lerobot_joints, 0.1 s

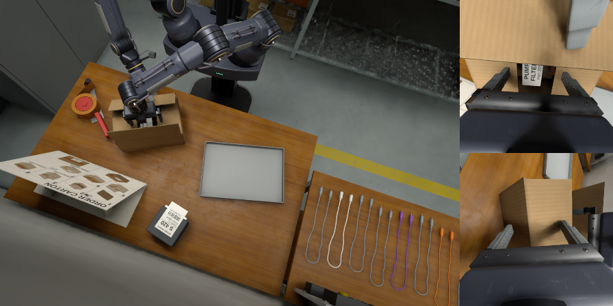R joints 19 29 -6 133 90 34 -60, 401 -166 934, 46 62 -64, 61 31 73, 101. L joints -32 72 9 55 -25 68 76, 517 -146 929, -3 -2 -100, -46 89 0, 110. Torso joints 564. Base. Camera 888 269 1937, -33 -4 -94, -30 95 6
{"right_j1.pos": 19.0, "right_j2.pos": 29.0, "right_j3.pos": -6.2, "right_j4.pos": 132.7, "right_j5.pos": 90.5, "right_j6.pos": 33.9, "right_j7.pos": -59.8, "right_grip.pos": 92, "left_j1.pos": -32.1, "left_j2.pos": 72.2, "left_j3.pos": 8.7, "left_j4.pos": 54.9, "left_j5.pos": -24.5, "left_j6.pos": 68.2, "left_j7.pos": 75.8, "left_grip.pos": 100, "t1.pos": 563.6, "forward.pos": 0.0, "left.pos": 0.0, "turn_left.pos": 0.0}

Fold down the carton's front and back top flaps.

{"right_j1.pos": 19.0, "right_j2.pos": 34.8, "right_j3.pos": -5.6, "right_j4.pos": 130.2, "right_j5.pos": 95.8, "right_j6.pos": 33.3, "right_j7.pos": -65.1, "right_grip.pos": 91, "left_j1.pos": -32.2, "left_j2.pos": 71.7, "left_j3.pos": 8.6, "left_j4.pos": 55.5, "left_j5.pos": -24.8, "left_j6.pos": 67.8, "left_j7.pos": 75.6, "left_grip.pos": 100, "t1.pos": 563.1, "forward.pos": 0.1, "left.pos": 0.0, "turn_left.pos": 0.0}
